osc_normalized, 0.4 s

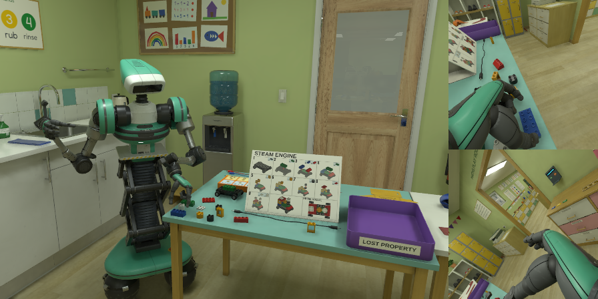R 326 -402 388, 56 82 -9, 82 -57 1, 96, tips 15 -12 123, 21 106 124, 4 106 125, -13 107 122, -28 104 102. L 618 42 58, 32 -33 -89, -71 -70 0, 47, tips 15 -4 124, 15 -89 126, 6 -43 74, -10 -40 66, -22 -39 59. Base. Camera 2024 -366 655, -89 40 -23, 41 91 1

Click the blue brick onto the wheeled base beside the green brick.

[0.000, 0.000, 0.000, 0.000, 0.000, 0.000, -1.00, 0.000, 0.000, 0.000, 0.000, 0.000, 0.000, 0.000, 0.000, 0.000, 0.000, 0.000, 0.000, 0.000, 0.000, 0.000, -0.015, -0.019, -0.177, 0.001, -0.014, 0.000, 0.04, 0.000, 0.000, 0.000, 0.000, 0.000, 0.000, 0.000, 0.000, 0.000, 0.000, 0.000, 0.000, 0.000, 0.000, 0.000, 0.000, 0.000, 0.000]
